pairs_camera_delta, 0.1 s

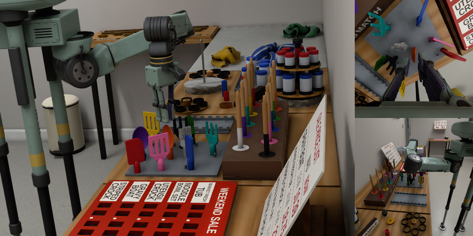R -30 -10 1682, 9 95 31, -74 27 -62, 20. Base. Camera 655, -8 -95 -31

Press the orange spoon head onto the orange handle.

position x=+2 y=+6 z=+2 rotation rx=-0.1 ry=+0.0 rz=+0.0
